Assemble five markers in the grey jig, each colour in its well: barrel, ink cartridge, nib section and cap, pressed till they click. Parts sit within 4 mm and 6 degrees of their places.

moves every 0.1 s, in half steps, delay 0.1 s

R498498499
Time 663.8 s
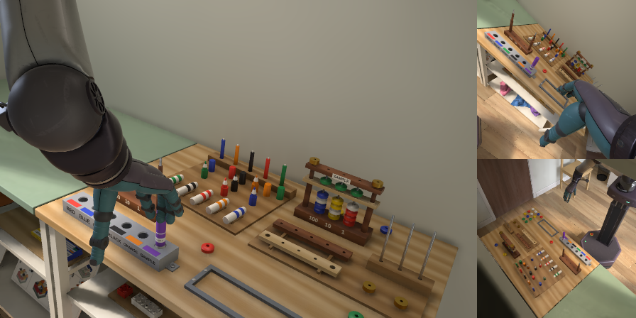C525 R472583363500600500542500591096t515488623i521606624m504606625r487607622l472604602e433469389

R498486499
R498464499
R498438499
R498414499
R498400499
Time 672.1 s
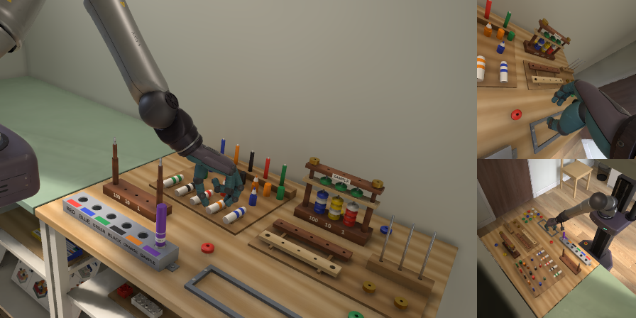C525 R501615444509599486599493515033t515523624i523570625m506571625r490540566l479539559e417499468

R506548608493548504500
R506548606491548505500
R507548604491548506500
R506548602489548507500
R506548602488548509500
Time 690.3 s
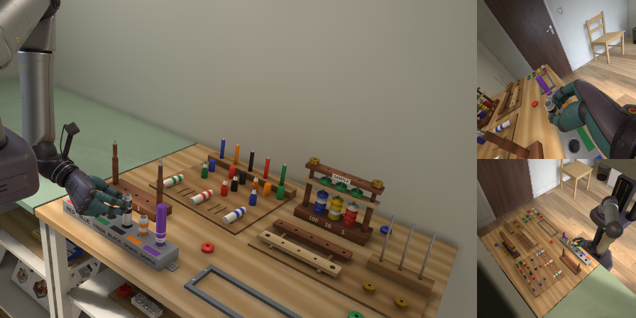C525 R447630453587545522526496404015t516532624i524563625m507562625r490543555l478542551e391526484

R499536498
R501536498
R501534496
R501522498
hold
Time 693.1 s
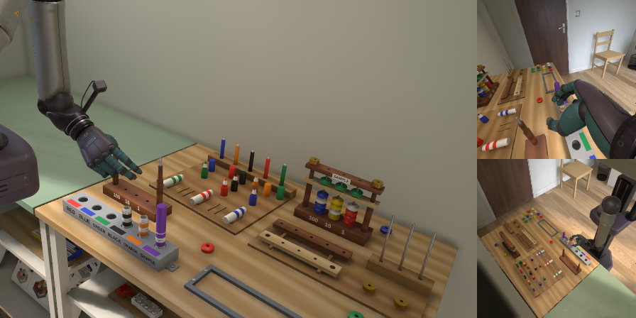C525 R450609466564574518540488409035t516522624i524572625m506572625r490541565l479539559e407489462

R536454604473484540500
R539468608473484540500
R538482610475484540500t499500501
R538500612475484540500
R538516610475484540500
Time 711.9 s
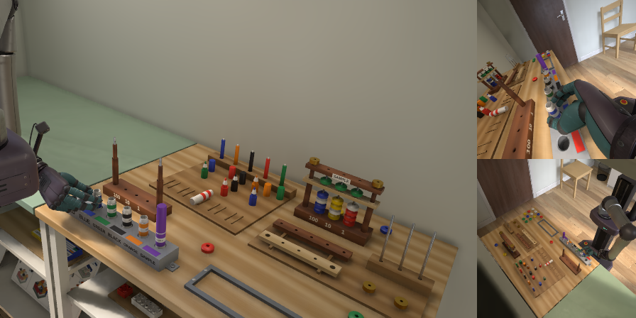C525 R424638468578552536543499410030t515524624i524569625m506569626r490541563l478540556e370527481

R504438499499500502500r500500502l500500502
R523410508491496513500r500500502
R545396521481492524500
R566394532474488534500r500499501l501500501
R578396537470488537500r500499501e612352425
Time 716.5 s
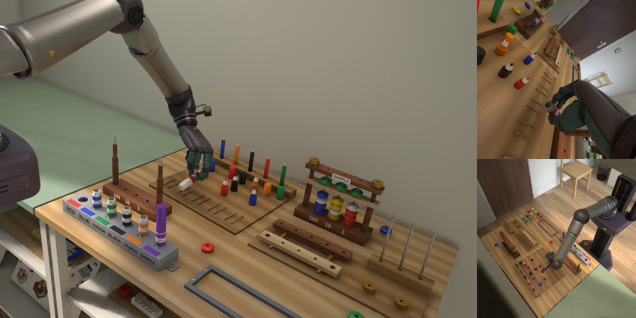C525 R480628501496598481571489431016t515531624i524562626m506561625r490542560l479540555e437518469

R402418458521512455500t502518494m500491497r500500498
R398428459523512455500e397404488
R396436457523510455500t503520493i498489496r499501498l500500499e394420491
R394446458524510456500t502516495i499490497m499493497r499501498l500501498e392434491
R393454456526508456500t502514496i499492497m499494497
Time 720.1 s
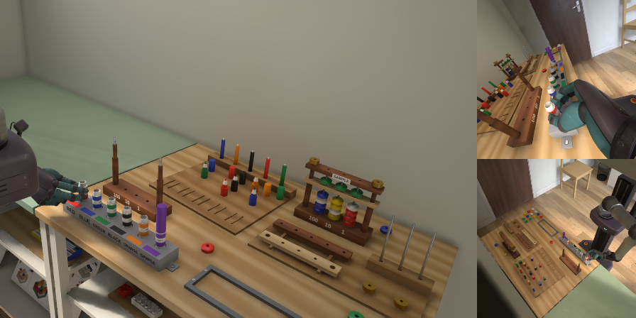C525 R412638476571549550558500418016t515531624i524562626m506561625r490543556l478542551e356528476

Rt501505499i500496499m500498500
Rt500499500i500499500m500499500
Rt500498500i500502500m500502500
Rt500496500i499505500m500504500
Rt500496500i500507500m500507500r500499502l500499501
Rt500497500i500505500r500500504l501497503
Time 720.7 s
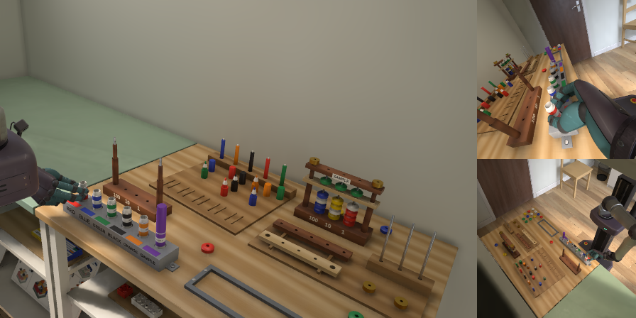C525 R412638476571549550558500418025t515526624i523566626m507565625r490543556l478542551e356528476

Rr500499505l500499504
Rr500497505l501499503
R499482498t500502500i500498500m500499500r500497504l500501504
R499452498500498500500r500498503l501499504
R507420504494492502500r500500502l501499504
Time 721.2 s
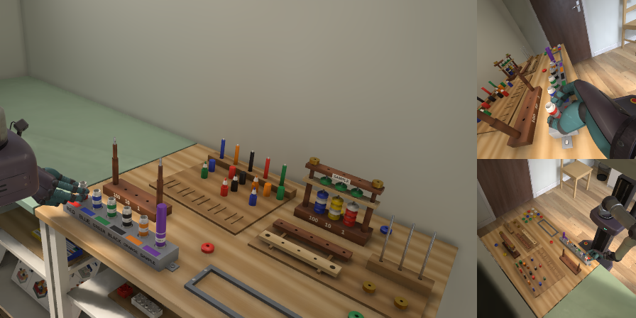C525 R412635476571549551558500418026t515526624i524567626m506568625r490540563l478540557e357526475

R524398512484480502500r500500502e522394467
R545394527476468502500
R563402543471462501500r500501501
R579418557469458502500
R590432565469458500500
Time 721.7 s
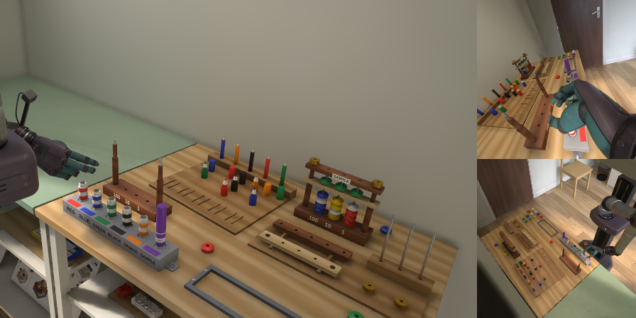C525 R420617482560558555573490432025t515527624i524567626m506567625r490540566l479539559e364505469

R598446571467458501500
R600454573467458501500
R603462574469458502500
R603468576469458502500
R604474578469458502500e564472491
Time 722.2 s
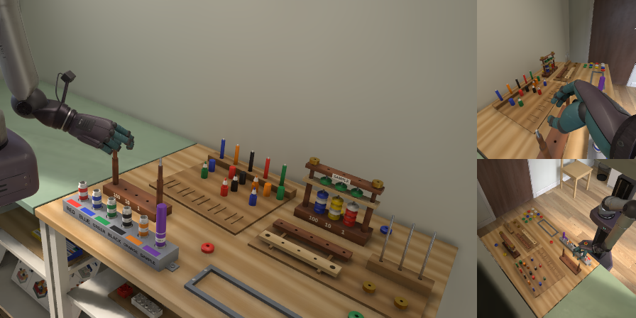C525 R439608497542571556589479459025t515527624i524567626m506567625r490540566l479539559e378494466

R604480580469458502500e563480496
R607484581469458502500e562488500
R607488581469458502500
R607492581468458502500
R607496581468458502500
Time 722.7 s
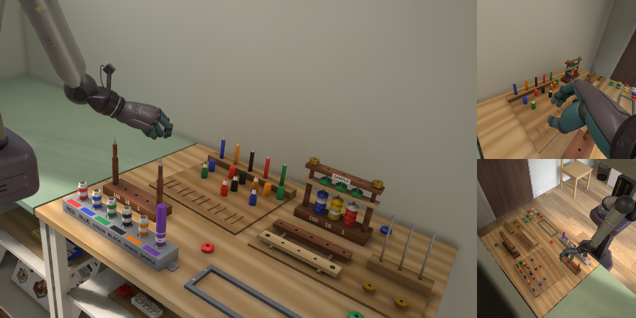C525 R459606513526584549597476491025t515527624i524567626m506567625r490540566l479539559e391492465

R607500581469456502500
R607504583469456502500
R605508584469458502500
R605514584469458502500
R603520582469458502500
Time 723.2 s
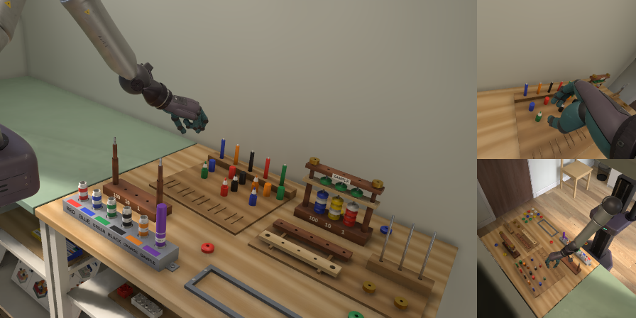C525 R479608529512593534595479524025t515527624i524567626m506567625r490540566l479539559e405497469

R603524582469458502500
R600530581469458502500
R598536581469458502500
R596542580469458502500
R593548579470458504500
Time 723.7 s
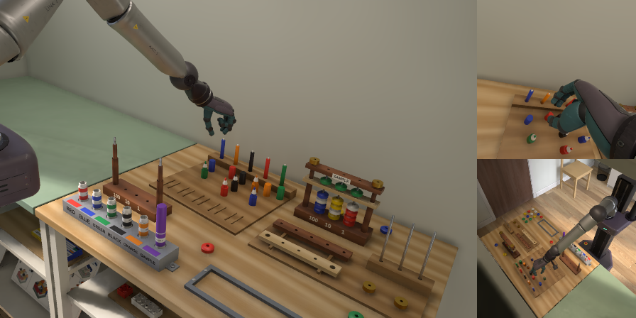C525 R499614545503599515584489554025t515527624i524567626m506567625r490540566l479539559e422512474

R583550571472462503500
R567546557478468502500
R543534538486478502500
R522520521
hold
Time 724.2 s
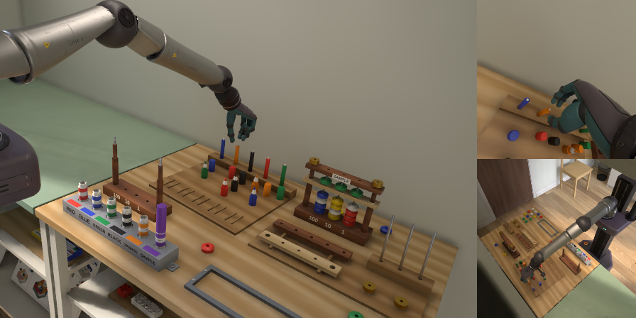C525 R512622555500600500571500570025t515527624i524567626m506567625r490540566l479539559e436535475

R501502502500498500500
hold
hold
R499514498
R499528498t500505500i500494500m500495500
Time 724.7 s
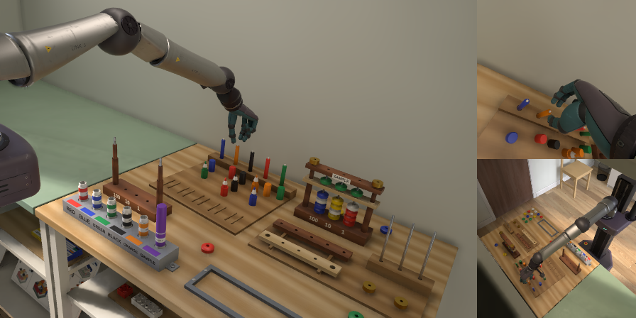C525 R512623555500600500570500571025t515527624i524567626m506567625r490540566l479539559e437537475

R501540498
R501542498t500505500i500493500m500495500
R499530498t500505500i500495500m500494500
R499516498t500501499i500498499m500499499
Rt501506499i499496499m500497499r500500499l500500499
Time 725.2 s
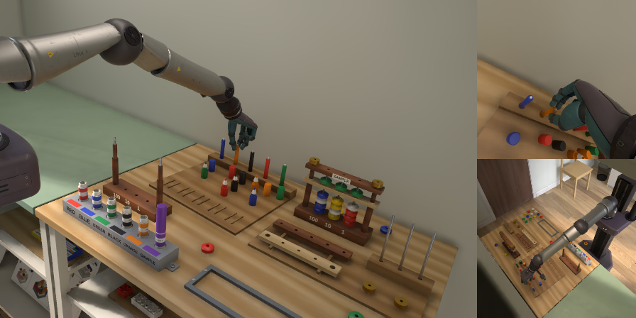C525 R512630555500600500570500571010t515534624i524558626m506560625r490540566l479539559e438542475

Rt500501500i500498500r500500501l500501500
Rt500505499i500496499m500496499r500500499l500500499
Rt501506498i500496499r500500497l501500497
Rt501507498l501500497
R499494496t501507498i499497499m499497499r500500497
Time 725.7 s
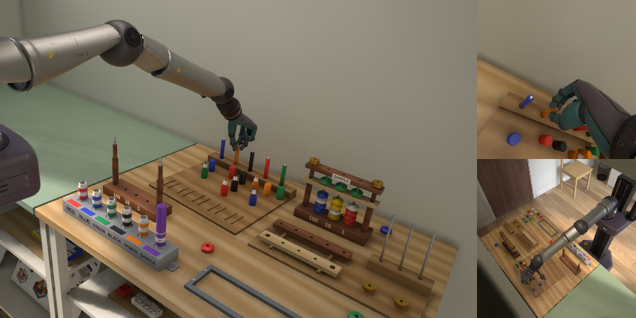C525 R513630555500600500570500571006t515536624i524556625m507558625r490540563l479539557e438542475

R498468494r500500497l500500498
R495438489500498500500i499496499m500496499l500500498
R483422461500492500500r500500497l500501498
R468424428500486500500r500501497l501501498
R453438394501480502500t500507498l500501498
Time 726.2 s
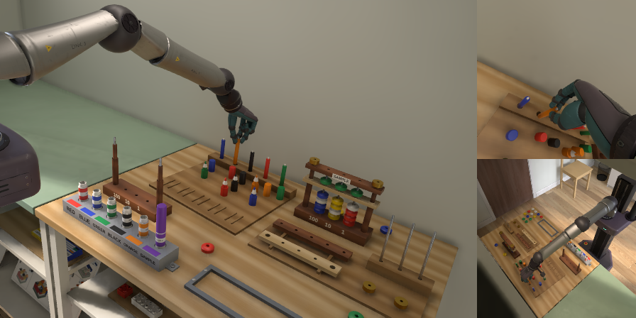C525 R511620551500600500568500573006t515536624i524555625m507558625r490540559l479540554e437528474

R442452377499476502500t500508498r500501498l500501498
R435462366498476501500t501509497i499496498m499496498
R433470365498474501500t501510497i499495498m499495498r499501498l500501499
R432474363498474501500l500501499
R432476361499474502500r500501499
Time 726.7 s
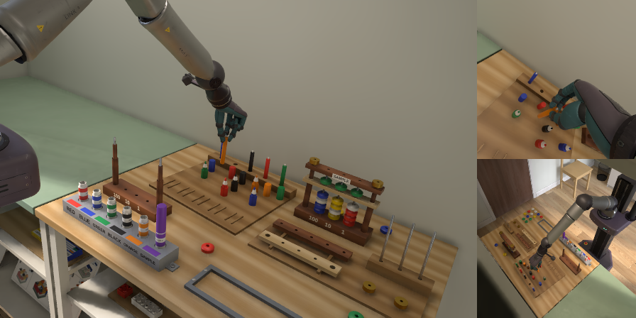C525 R499612526500600500556500583005t515537624i524555625m506558625r490542556l478542551e443500453

R434480360501476502500r500502499
R434482360501476502500
R434484360500476500500
R434486360500474500500
R434490360498474501500
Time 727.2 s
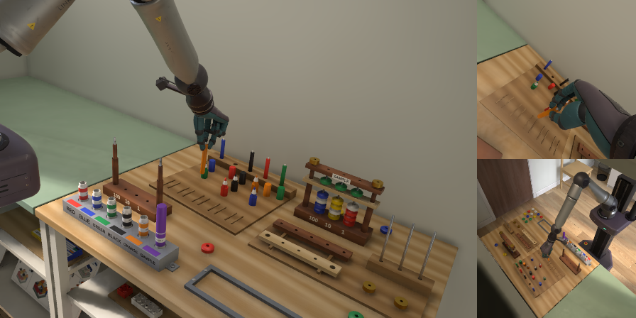C525 R486609499501600500541500591004t515537624i524555625m506558625r490543556l478542551e452488423

R436492360499474502500
R436494362501476502500
R436496360501476502500
R436498360501476502500
R434500362501476502500
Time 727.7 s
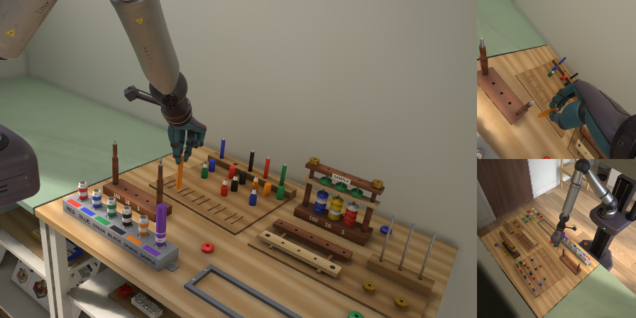C525 R473608472500600500525500597004t515537624i524555625m506558625r490543556l478542551e454486392

R435502366501476502500
R437504374500478500500
R448504392498482501500
R459504416498486501500e459502422
R473502447498490501500e471500454
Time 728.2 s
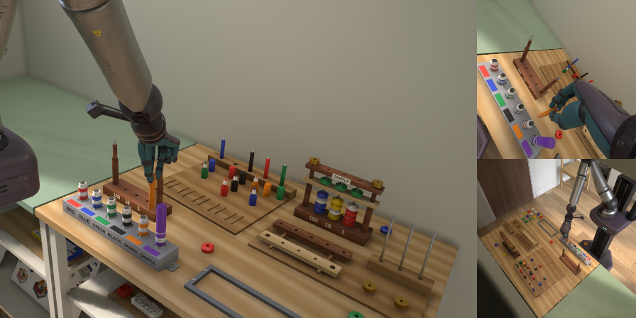C525 R461608448501600500511500599004t515537624i524555625m506558625r490543556l478542551e447488367

Re484500477
R493500489
hold
hold
hold
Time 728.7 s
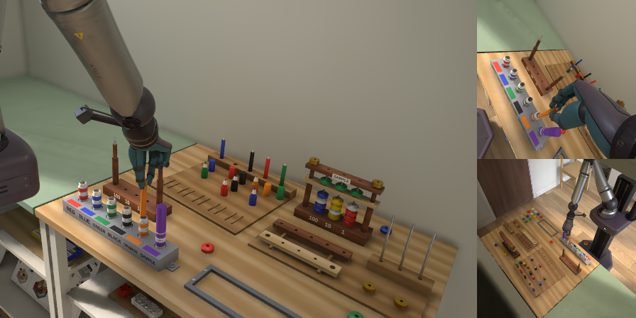C525 R460609444500600499508501600004t515537624i524555625m506558625r490543556l478542551e445488364

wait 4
R501504504
R504506507
R504508507
R503508503
R500510500
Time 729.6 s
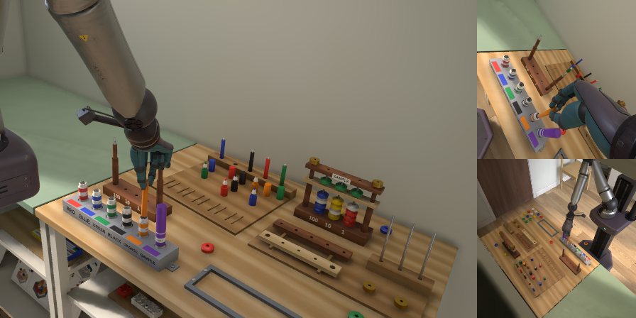C525 R460610445500600499508501600004t515537624i524555625m506558625r490543556l478542551e447489365

R498512499
R498516501
R498518501
R500516500
hold
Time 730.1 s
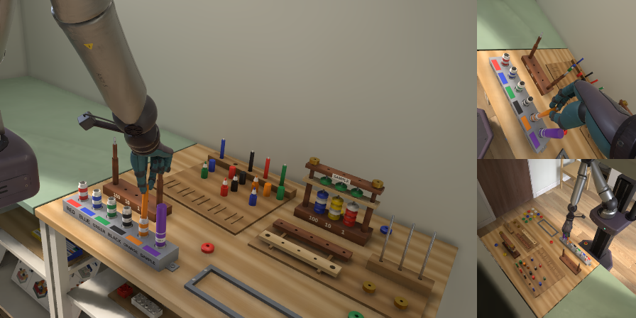C525 R460613445500600499508501600004t515537624i524555625m506558625r490543556l478542551e450492365

hold
Rt500509497m500494497
hold
hold
R497516497501500498500
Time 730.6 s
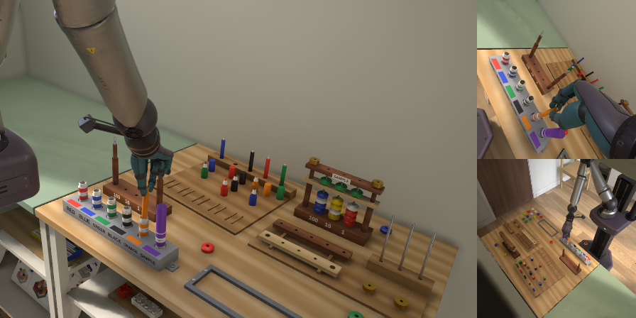C525 R460614445500600499508501600004t515537624i524555625m506557625r490543556l478542551e450492365

R494536493503500495500
R492560494504500493500
R492572494502500493500
R493568498
R496558499t500507498i499496499m500496499
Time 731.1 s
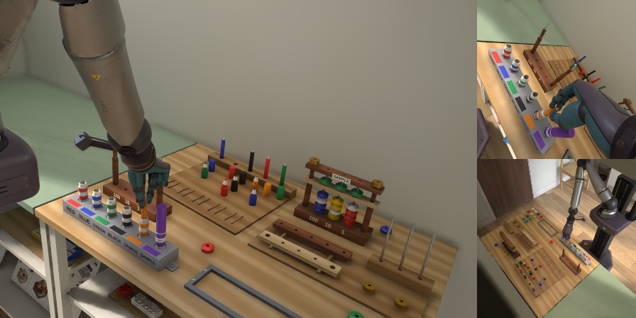C525 R460624445504600501508499600004t515537624i524555625m506557625r490543556l478542551e458503363

R498540499499500498500t500502499i500499499m500499499
R498526499t500499500i500501500m500501500
Rt500497500i500503500m500503500
Rt500496500i500505500m500504500
Rm500504500
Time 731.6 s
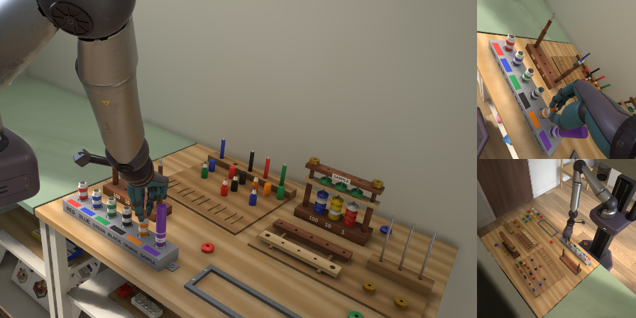C525 R460629444504600501508499600010t515534624i524558625m506560624r490543556l478542551e462508363

Rt500499500
Rt500499500i500503500r500499502l500499501
R501496502t500496500i500506500m500504500r500496504l500500503
R507476511500504500500t500495500r500499505l500499503
R515454527500510500500i500504501r500499503l501498506
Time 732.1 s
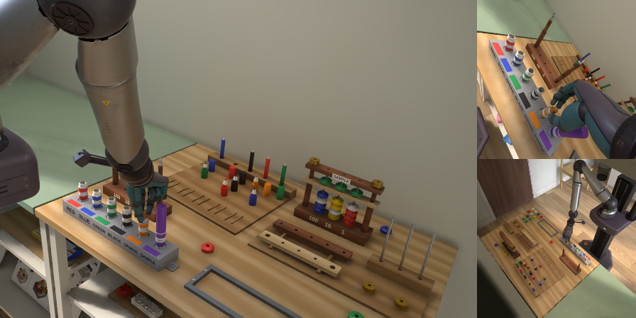C525 R460629445504600501509499600021t515529624i524565625m506565625r490541559l478541553e462507363

R533444555500520500500m500502501r500501504e492446554
R549446584502526499500r500500504l500500503e502448586
R566456607502532501500l500500502e511456611
R573464617502534501500r500500502e510460630
R576470623501536502500e506466639
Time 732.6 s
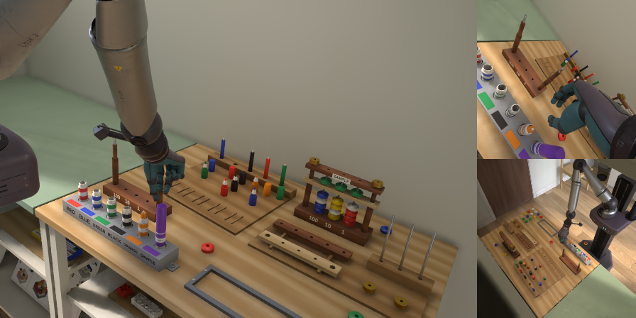C525 R470620460504600500525499597025t515527624i524567626m506567626r490541564l478540559e462497380

R576474623500536500500r500499501e497470646
R576478623500536500500r500499501
R574482623500536500500l501500501
R576484623502536499500r500500501
R574486623502536499500
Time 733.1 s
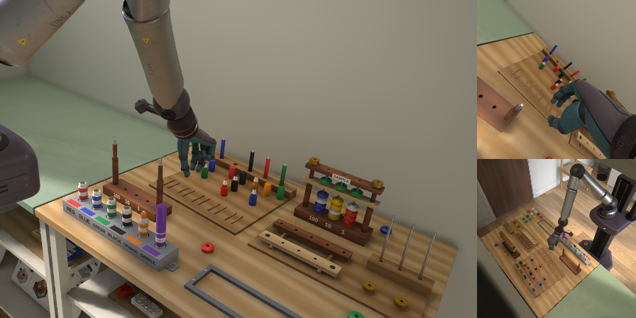C525 R485616484502600499548500587025t515527624i524567626m506567626r490540566l479539560e460492410

R573490619502536499500
R573492619500534500500
R571494618502534499500
R571494618502532499500
R571498618502532499500e381580689
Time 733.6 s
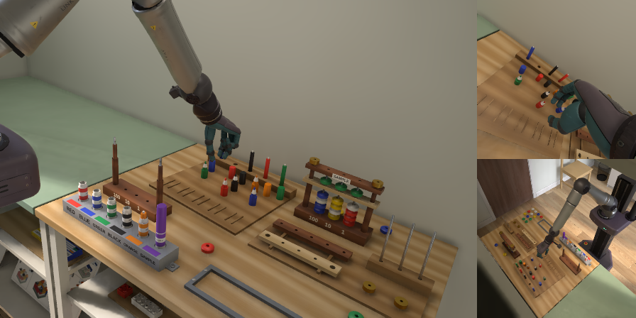C525 R500615507500600499568500573025t515527624i524567626m506567626r490540566l479539560e444495447

R573502619501532498500e386614677
R574508621499534498500e406646653
R576514621499534498500e430672626
R571522618500534500500
R567530611500534500500
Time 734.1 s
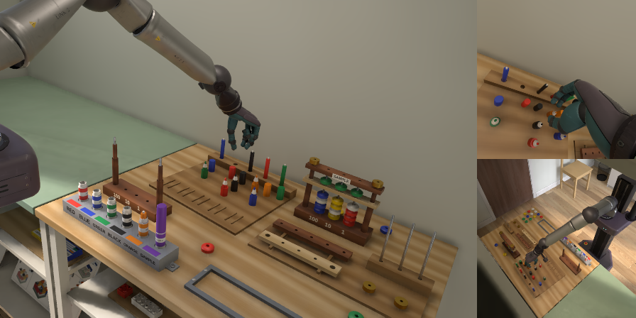C525 R516617532500600500583500556025t515527624i524567626m506567626r490540566l479539560e427522476

R553534591500528500500
R541534568500522500500
R525526539500514500500
R515514517
hold
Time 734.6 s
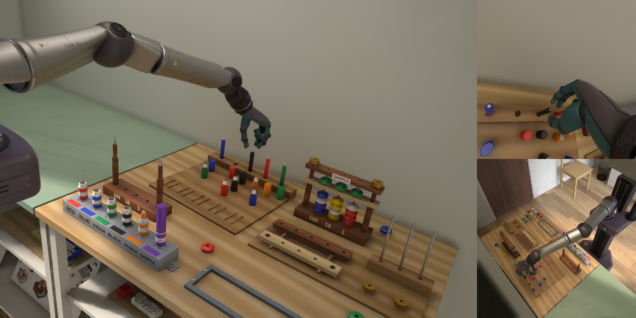C525 R524622546499600500590501543025t515527624i524567626m506567626r490540566l479539560e433546478

hold
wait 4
R501498496
R500498494
hold
hold
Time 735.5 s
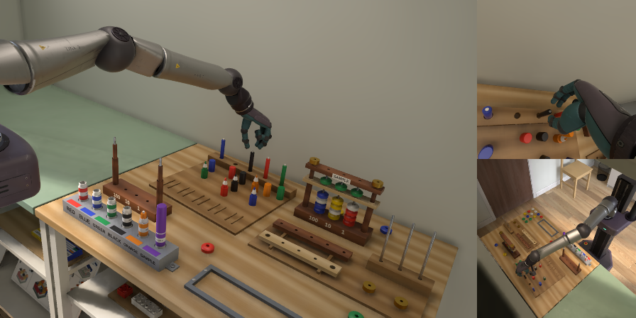C525 R524623545500600500590500543025t515527624i524567626m506567626r490540566l479539560e433546478

hold
R501512498
R501526498t500504501i500494500m500494500
R503538497499502498500t500508501
R501538498t500504500i500493499m500494499
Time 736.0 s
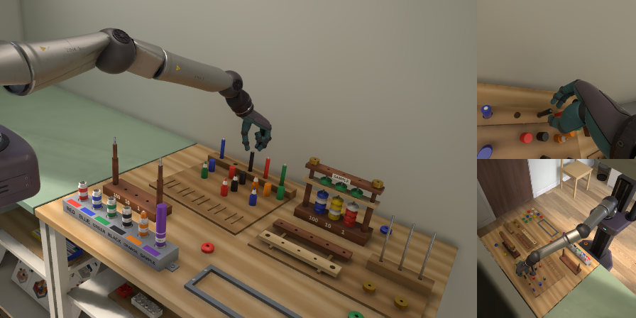C525 R525626545500600500590500543017t515530625i524562626m506563626r490540566l479539560e434549478

R501528498t500505500m500495500
R499514498502500499500t501504499i499496499m500497499r500500499l500500499
Rt500503500i500499500m500498500r500499500
Rt500504499i500498500m500498499r500500499
Rt501507498i499496499m500497499r500500497l500500498
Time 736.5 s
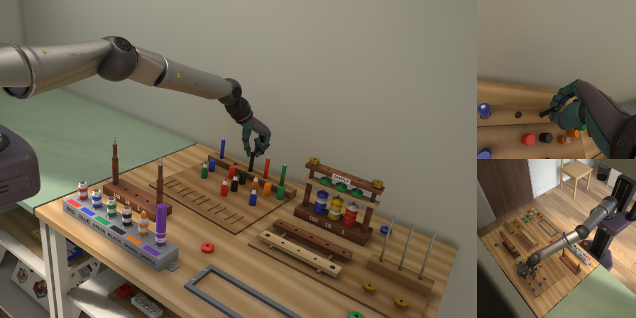C525 R525629546500600500591500542008t515535624i524558625m506558625r490540566l479539559e435552478

R499494496t501504498i499498499m500498499l500500497
R498470494t501504498i499497499r500500497
R495442491t501505498m500498499r500500497l500500498
R478418471500502500500r500500497l501501498
R459408447r500500497l501501498
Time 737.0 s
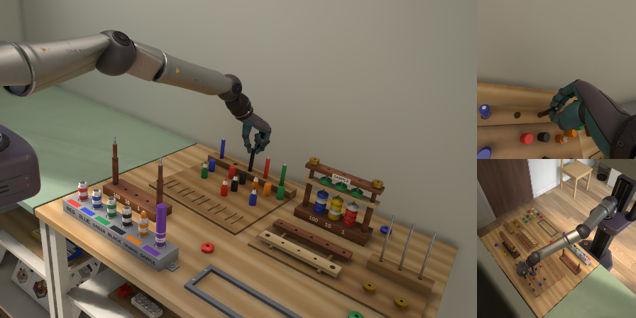C525 R524623544501600500591499542006t515536623i523558625m506557625r490540561l479540555e432545479

R439410425500504500500r500500497l500501498e407368516
R427412414498504501500r500501498l500500498
R421418407498506501500t500506499i499496499m500497499r500501498l500500498
R422420403498506501500t500507498i499495498l500501498
R422424401498506501500t501509497r500501498
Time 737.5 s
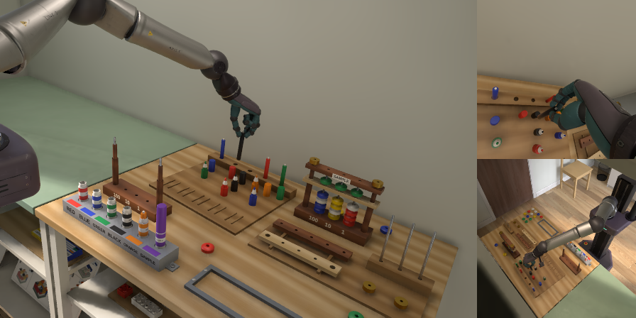C525 R511606529501600500592499539006t515536624i523557625m506557625r490541558l479541552e414518479

R421424399m500497498
R419428399498504501500i499495498m500496498r499501499
R419430397498506501500t501508498r499501499e421404444
R416436396e418414441
R416440394498506501500e419420437
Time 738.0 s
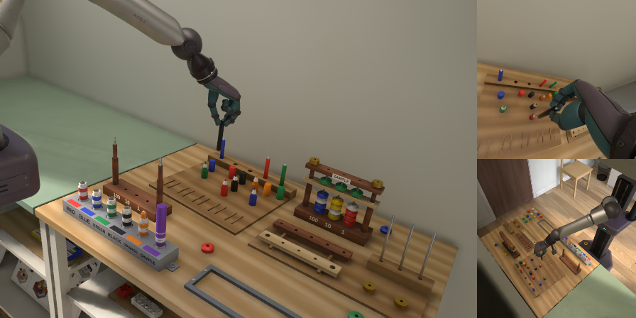C525 R495592510501600500593499536005t515537624i523557625m506557624r490542556l478542551e398496469

R415448392498506501500e423424429
R415454390e424428425
R414466388498506501500e427436420
R412476387e428444418
R412492387500506500500
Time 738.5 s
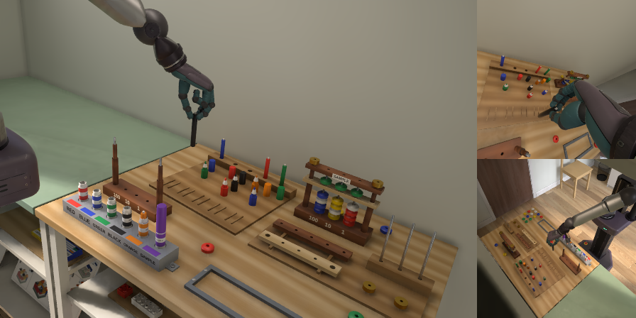C525 R477583489501600499594499533005t515537624i523557625m506557624r490542556l478542551e383481454

R412506387500506500500
R413526391500506500500
R416544394498506501500
R421564399
R427580406498504501500
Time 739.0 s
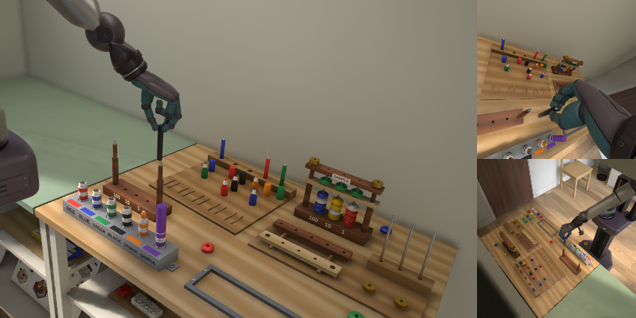C525 R460589468502600499596499529005t515537624i523557625m506557624r490542556l478542551e375474439

R436590416498504501500
R445592426498506501500
R456582443
R466568459500504500500
R479544477
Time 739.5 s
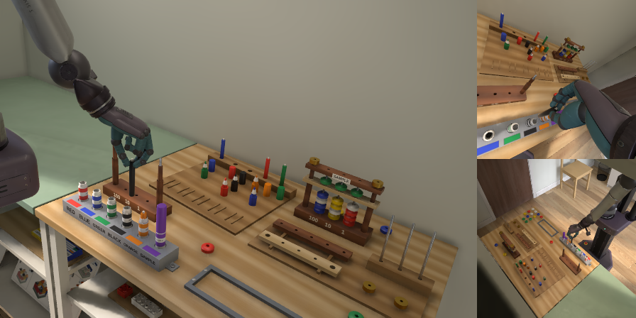C525 R449606454502600498596499526005t515537624i523557625m506557624r490542556l478542551e391472441

R489524489
hold
R499502496
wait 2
R502500501
R503502505
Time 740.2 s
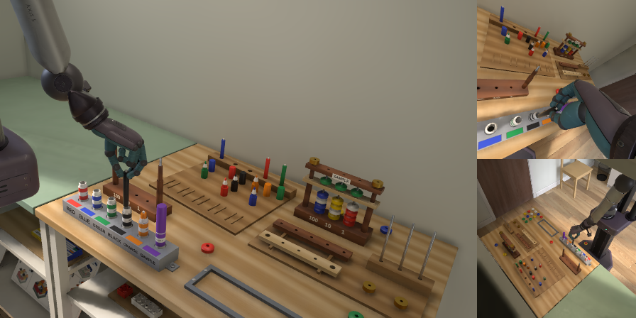C525 R448609453502600498597499526005t515537624i523557625m506557624r490542556l478542551e394474444

R503504505
R501506502
R500508500
R499512498
R501518498
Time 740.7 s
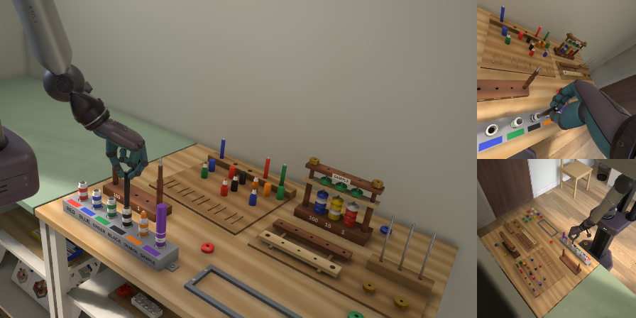C525 R448610454502600498597499526005t515537624i523557625m506557624r490542556l478542551e395475446

R501520496
R499516498
R499508498
hold
hold
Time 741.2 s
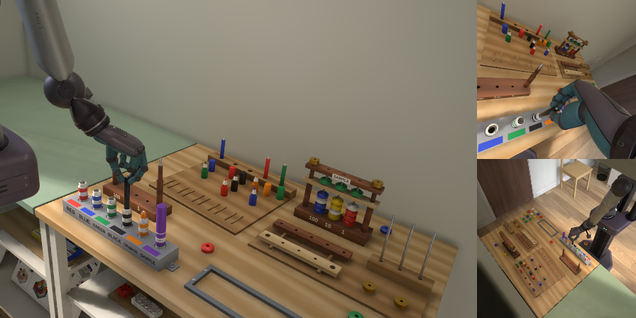C525 R448613454502600498597499526005t515537624i523557625m506557624r490542556l478542551e397477449

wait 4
R501500498
hold
hold
hold
R501516496502500499500
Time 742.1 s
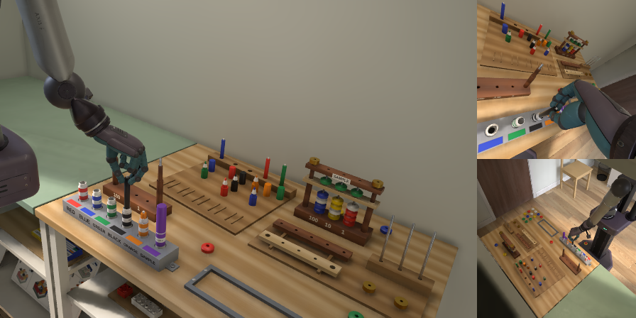C525 R448613454502600498597499526005t515537624i523557625m506557624r490542556l478542551e397478450

R500536494504500499500
R500560492
R498572494504500499500
R498570494504500499500
R499558496t501506498i500496499m500498499
